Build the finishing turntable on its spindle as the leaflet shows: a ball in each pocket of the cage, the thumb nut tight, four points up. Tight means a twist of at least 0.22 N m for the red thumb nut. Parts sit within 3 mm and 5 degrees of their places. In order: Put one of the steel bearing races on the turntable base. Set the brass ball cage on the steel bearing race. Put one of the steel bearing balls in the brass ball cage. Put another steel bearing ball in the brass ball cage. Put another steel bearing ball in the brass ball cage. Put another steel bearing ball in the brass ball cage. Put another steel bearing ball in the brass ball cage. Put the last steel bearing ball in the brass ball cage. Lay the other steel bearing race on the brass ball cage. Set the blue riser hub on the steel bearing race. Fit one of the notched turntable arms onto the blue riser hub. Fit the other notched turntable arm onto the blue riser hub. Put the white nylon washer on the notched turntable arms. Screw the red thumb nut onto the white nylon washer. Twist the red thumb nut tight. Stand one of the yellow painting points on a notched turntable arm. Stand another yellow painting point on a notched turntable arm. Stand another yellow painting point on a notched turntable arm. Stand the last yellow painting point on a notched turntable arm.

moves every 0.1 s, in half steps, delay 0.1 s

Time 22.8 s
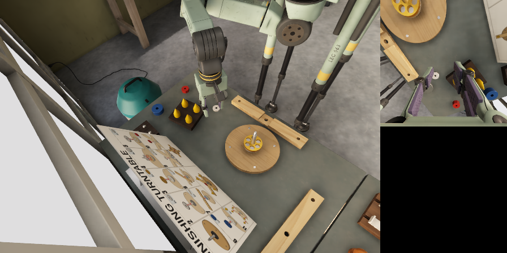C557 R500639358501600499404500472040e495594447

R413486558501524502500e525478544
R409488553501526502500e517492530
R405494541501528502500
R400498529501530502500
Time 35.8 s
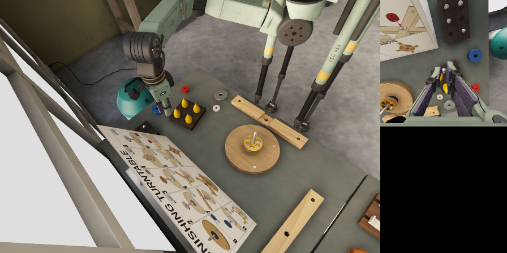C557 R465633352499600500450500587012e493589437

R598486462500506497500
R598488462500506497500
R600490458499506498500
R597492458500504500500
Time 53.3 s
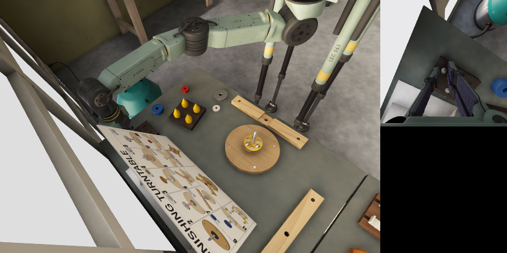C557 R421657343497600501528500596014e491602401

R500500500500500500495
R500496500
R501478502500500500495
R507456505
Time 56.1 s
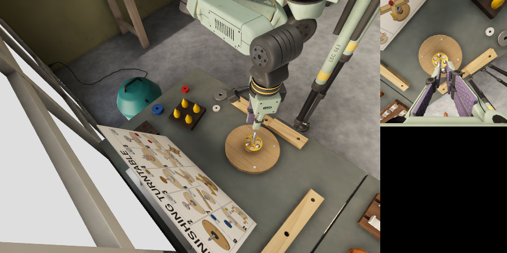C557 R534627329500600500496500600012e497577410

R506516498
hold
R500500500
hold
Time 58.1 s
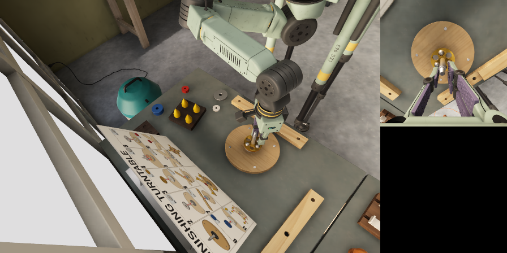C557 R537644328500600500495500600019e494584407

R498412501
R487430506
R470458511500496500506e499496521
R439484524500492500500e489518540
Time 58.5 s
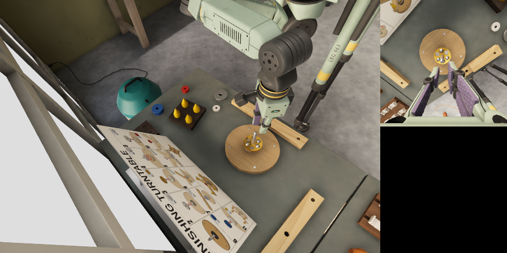C557 R535628328500600500494500600019e497577409

R411496533500488500500e484528557
R399502541501486502500e485530564
R399506541501484502500
R396510540502482499500
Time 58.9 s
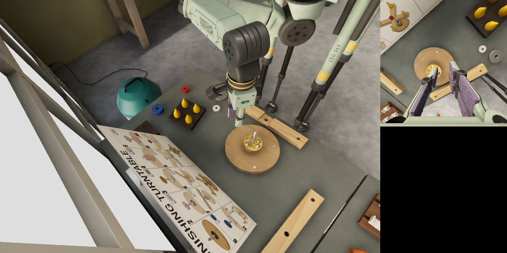C557 R517627336500600499485501599025e494582420

R395510539503480500500
R397512538501480502500
R401514537501480502500e506500542
R400514535501480502500e507496538
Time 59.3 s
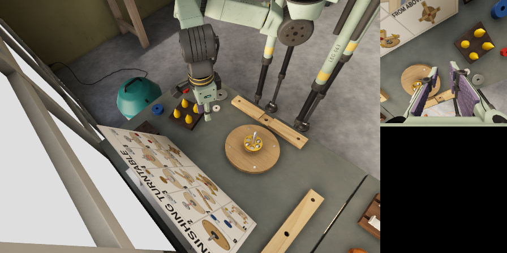C557 R491630345501600500468500595025e493588433

R396514533500480503500
R396518530498480501500
R395520526500478500500
R398522521501480502500
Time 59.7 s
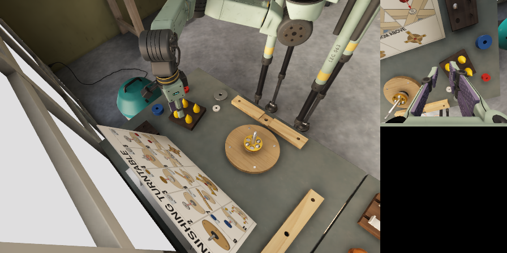C557 R471633352501600499456501590025e493591437

R396528515501480502500
R398532501500482503500
R399536487500482503500
R414538461500484503500
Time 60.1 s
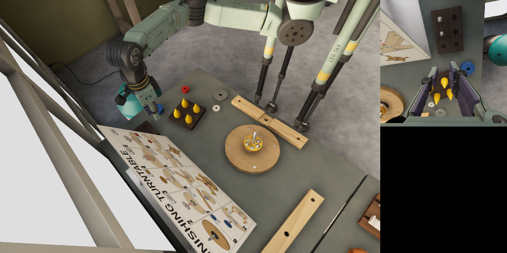C557 R445640353501600500441501581025e490596429

R431540443500488503500
R453532443500490503500
R476518455500494503500
R491506474
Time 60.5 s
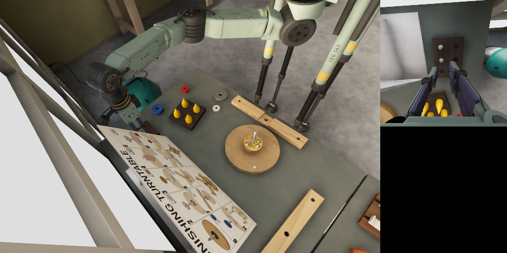C557 R434647343501600500435501576025e489600412

hold
hold
hold
R500514500
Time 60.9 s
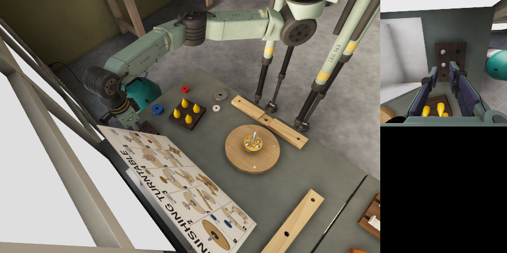C557 R434647342500600500435500576025e490600411

R500530500
R500538500
R500536497
R502528499
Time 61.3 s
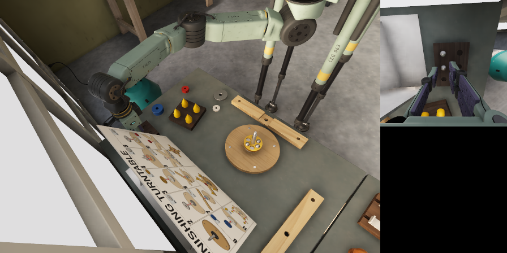C557 R434653342500600500435500576025e489602412

R500520500500498500500
R500510500
hold
R500500500
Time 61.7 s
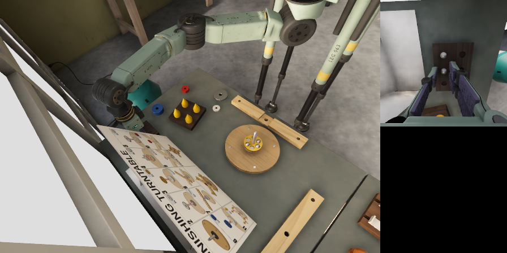C557 R434657341500600500435500576025e489604412

R500500500500500500483
hold
hold
hold
hold
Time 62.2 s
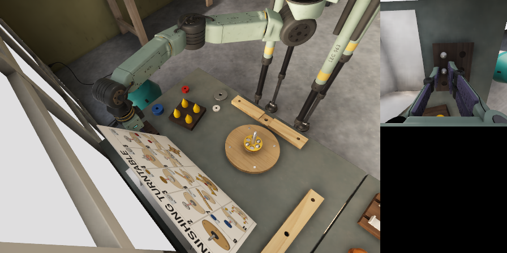C557 R434657341500600500435500576015e489605412

hold
R500496500
R500474500500500500495
R500452500
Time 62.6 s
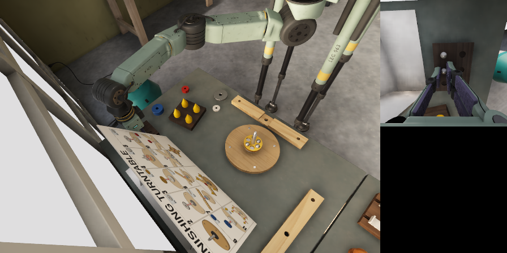C557 R434657341500600500435500576012e489604412

R500440500
R503440507500500500504
R515444529500496500500
R532452552500490500500
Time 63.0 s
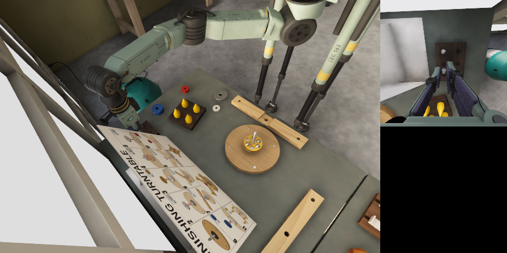C557 R434645342500600500435500576011e490598412

R555456556500486500500
R575458545500484497500
R587462522502480499500e513472557
R595468500500480497500e516462539
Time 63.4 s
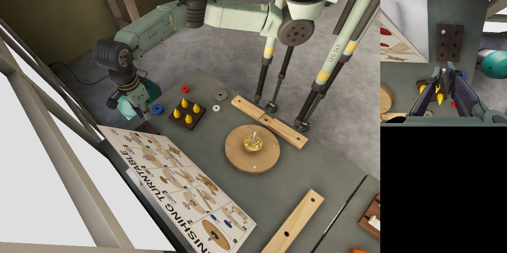C557 R446634353499600499428500569012e491593429

R601474485500478497500
R599480476500478497500
R597486470500478497500
R596486466500478497500
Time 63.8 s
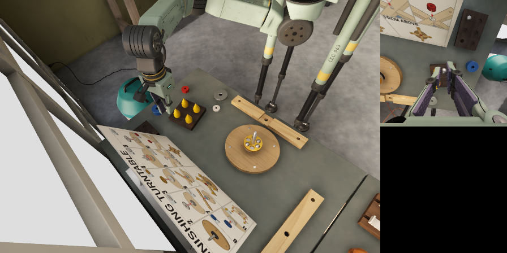C557 R467628350499600499417499556012e494587435

R598488462502476499500
R598490459502476499500
R597494458500478497500
R596496456499478498500
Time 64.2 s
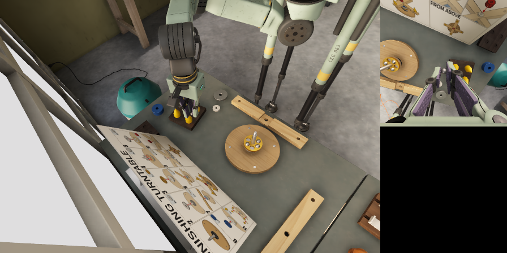C557 R488626342499600500409499541012e494584430

R596496456499478498500
R596498456499480498500
R594502454500480497500e499500439
R591506457502482499500e499512432
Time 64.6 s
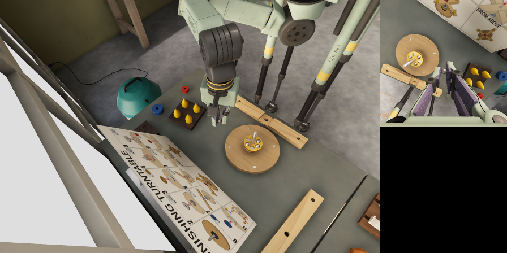C557 R512625332500600500403500524012e494581416

R585512459500484500500e502510436
R578518463499486498500
R550524475499492498500
R522526490
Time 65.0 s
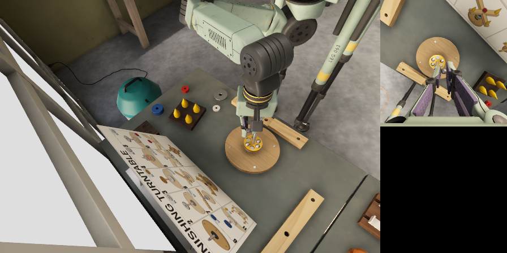C557 R528627324500600500401500513012e495582406

R506516498
R502504499
hold
hold
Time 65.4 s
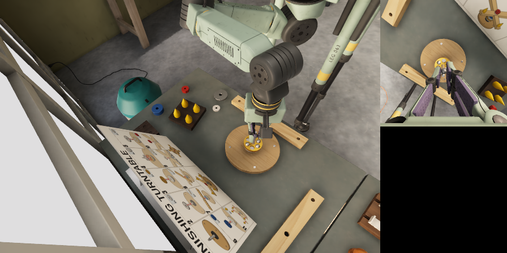C557 R532631322500600500401500512012e495584404

hold
hold
R498500501
hold
R498500501
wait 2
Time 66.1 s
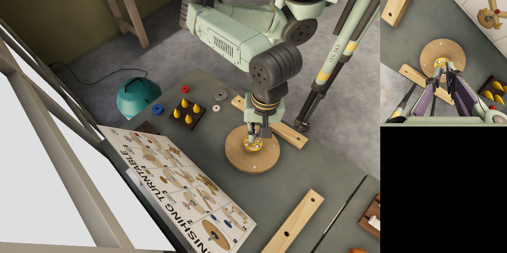C557 R531631322500600500401500513012e495584404

hold
R502522499500498500500
R502546499
R500564497
R500570500
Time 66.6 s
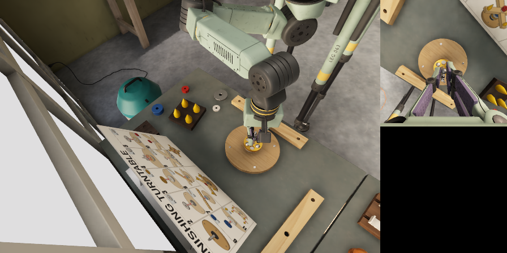C557 R531638322500600500401500512012e494586404

R500554500
R500532500
R500514500
R500506500500500500510
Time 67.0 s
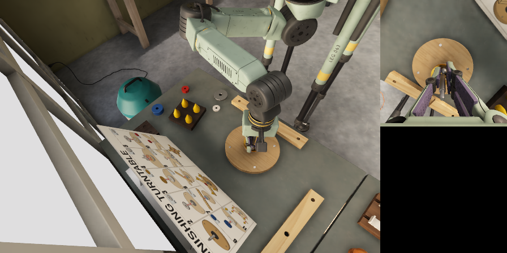C557 R531648322500600500401500512012e493591403

R500502500500500500507
hold
hold
R500496500
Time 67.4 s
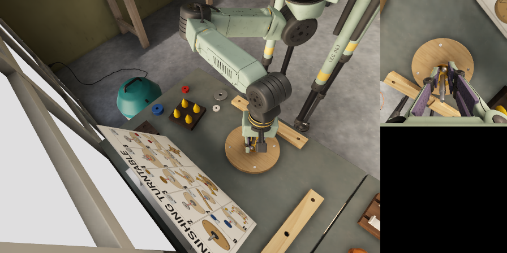C557 R531648322500600500401500512019e493591403

R500474500
R500446500
R500418500
R498402501500500500506
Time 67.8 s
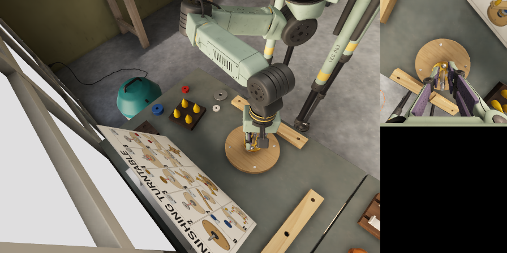C557 R531640322500600500401500512019e493589404

R485408510500508500500
R467420519500518500500
R443438531500528500500e503480542
R425452540502536499500
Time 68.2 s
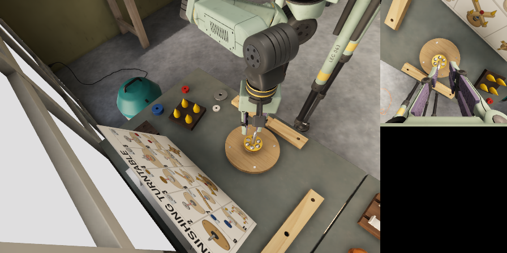C557 R526621325500600499402500520025e496579407

R419466543502538499500
R422476540500536500500
R426482539500536500500
R429484537500538500500
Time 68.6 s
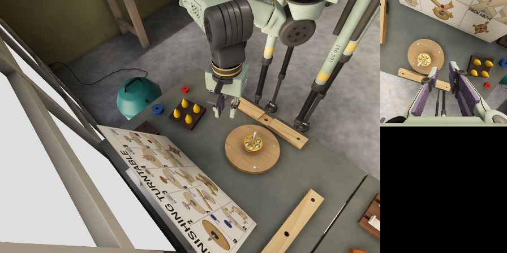C557 R509614334501600499412501547025e496577419

R431486535500538500500
R431490535500536500500
R434492533500536500500
R434494533500538500500
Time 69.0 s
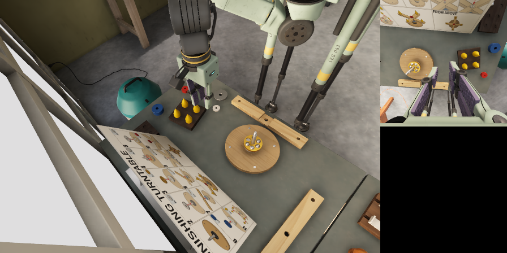C557 R492611343502600498431502573025e497576430

R436496532500536500500
R436496529500536500500
R436498529502538499500
R436502529502538499500
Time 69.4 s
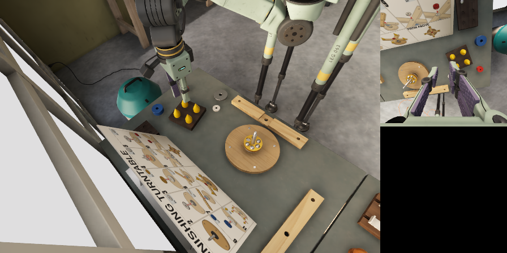C557 R478610349502600498454503589025e498575434

R435504527500536500500
R435504524500536500500
R435506522500538500500
R434510520500538500500
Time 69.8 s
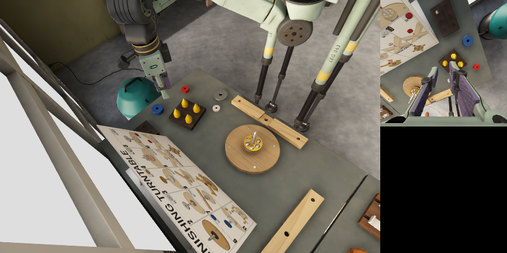C557 R465611355503600498478503598025e498575435

R434516517501536502500
R432518514501536502500
R432522509500536500500
R432530501500538500500
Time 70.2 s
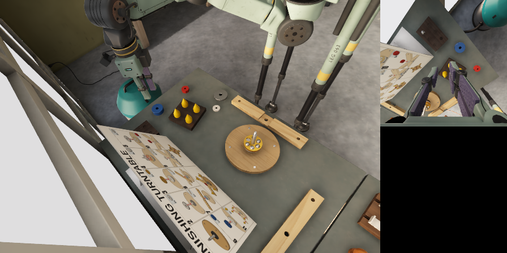C557 R448615358503600497510502599025e497578431

R436538490500536500500
R442544480500536500500
R448552468502536499500
R456558458502536499500
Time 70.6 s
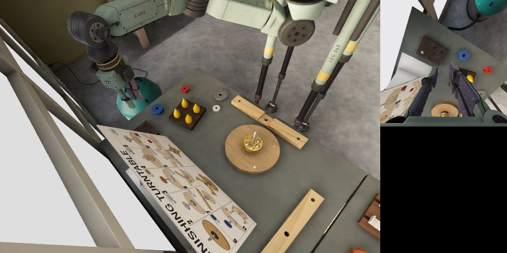C557 R436623356504600497534502594025e494582423

R466564445501536502500
R472568437501536502500
R480568434500534500500
R485564437500530500500
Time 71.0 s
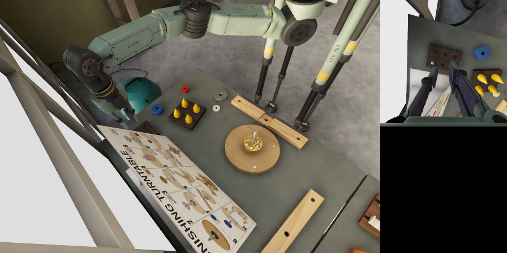C557 R428639342505600497561500579025e493592402

R490550456500520503500
R495534475500512503500
R498516488
hold
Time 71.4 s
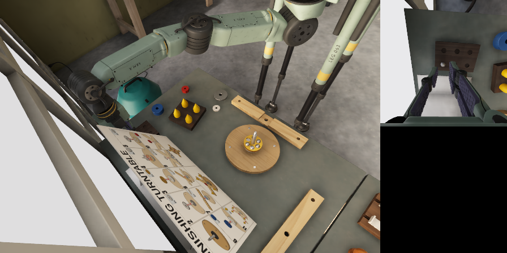C557 R427647336504600497570500572025e493596396

hold
hold
R500514500
R500530500
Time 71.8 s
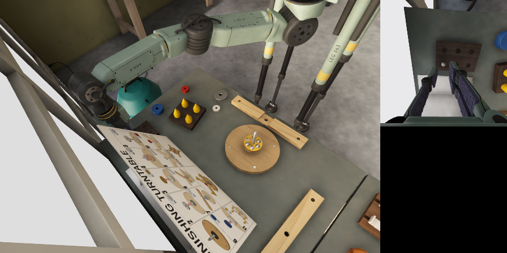C557 R427647336504600496570500572025e493597395

R500538500
R500536500
R500528500
R500520500
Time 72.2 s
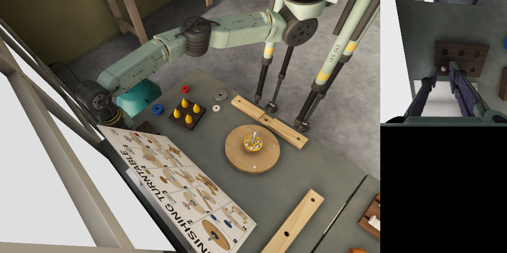C557 R427655336504600497569500572025e492600397

R500510500
hold
R500500500499500498483
hold
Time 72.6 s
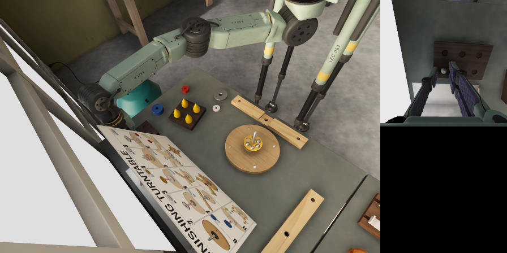C557 R427657336504600496570500572025e492601398

hold
hold
hold
hold
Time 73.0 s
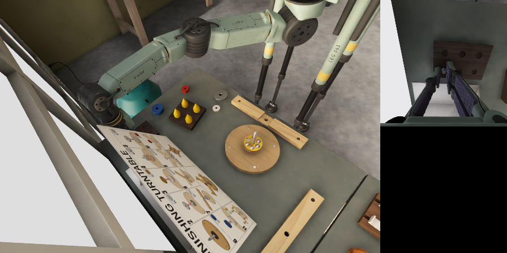C557 R427657336504600496570500572012e492601398

R500498500500500500495
R501480502
R502458506
R508446535501500502504
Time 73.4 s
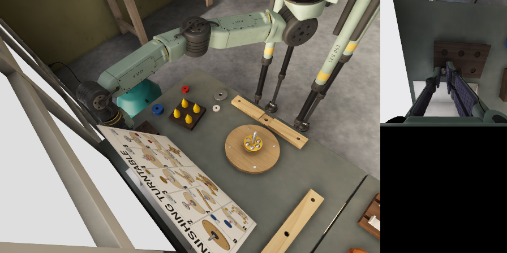C557 R427654336504600496569500572012e492600398

R516446564
R526448582500498500500
R540454584
R560462570502496499500
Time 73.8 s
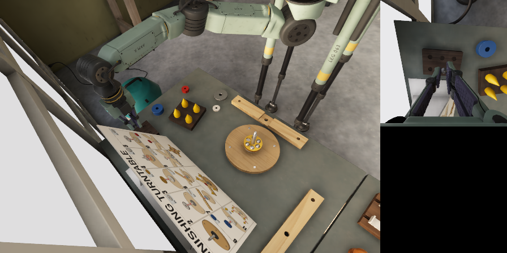C557 R431642350502600496569501573012e491592414

R580464554
R591468529502496499500
R600474509e518478557
R605480492502496499500
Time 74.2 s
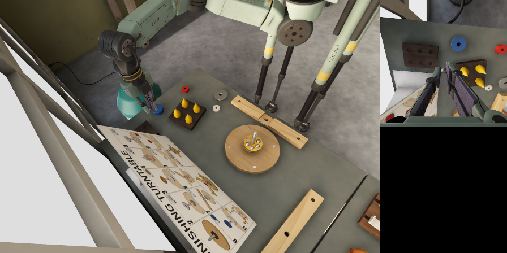C557 R449635359501600497567501574012e495584435

R604482482502496499500
R604486472502496499500e506492508
R600488468e495510497
R600490465500496497500e496502488
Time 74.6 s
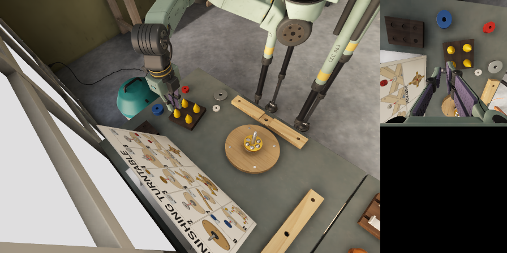C557 R471631355501600498565501576012e498580441

R601490462502496499500e499488480
R598492459502496499500e499486470
R597494458500496500500e490508462
R598494456500496500500e488510456
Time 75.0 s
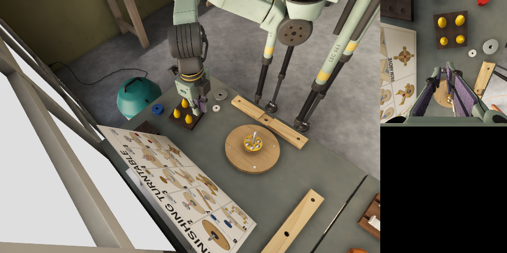C557 R493629347501600499563500578012e497578437

R597496458e495494450
R596496456502498499500e502482445
R594498457500496500500e505480442
R587500458e498500437
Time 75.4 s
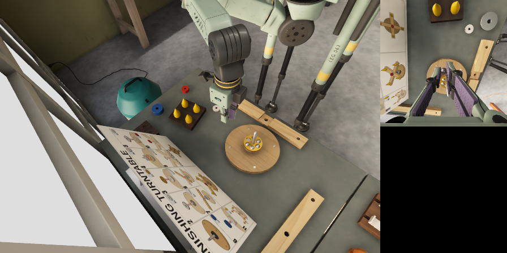C557 R517628336500600500561500579012e496576423

R579504461e491520435
R552510476e493518454
R524516488500498500500
R507512497
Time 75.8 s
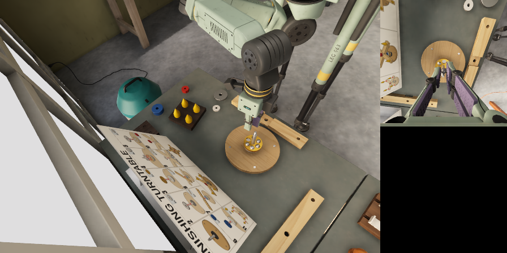C557 R529630330500600500560500580012e495579414

hold
hold
hold
R502522499
R502546499
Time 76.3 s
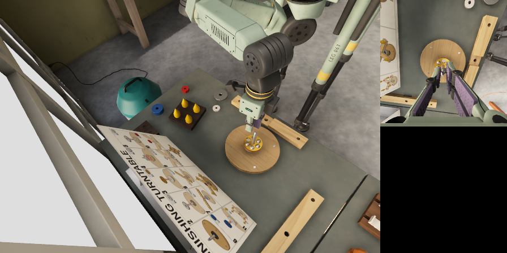C557 R529631330500600500560500580012e495579413

R500562500
R500568500
R500554500
R500532500
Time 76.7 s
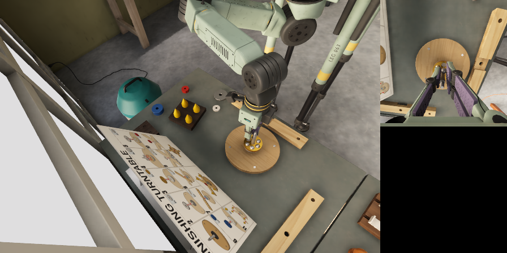C557 R529644330500600500560500580012e493584412

R501516502
R500506500500500500510
R500500500500500500507
hold
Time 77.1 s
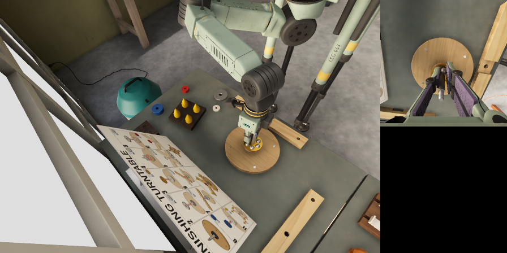C557 R529648330500600500560500580013e493586412

R500500500
R499498498
R500484500
R498472507500498500540
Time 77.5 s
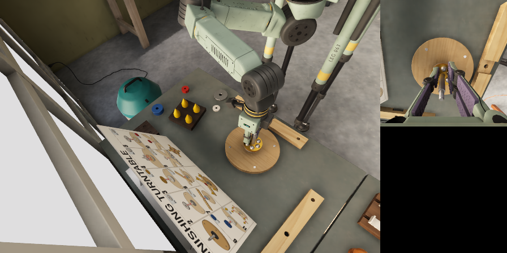C557 R529648330500600500560500580019e493586412

R491476530500490500540e498502532
R483488555502480499540e494512559
R477500573502472499540e493522578
R476506579500468500540
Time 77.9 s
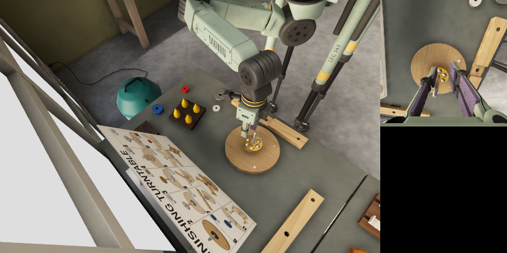C557 R527644336500600500553500585031e493586419

R476510579500464500500
R477510573502464499500
R479510569502464499500
R479510569503464500500
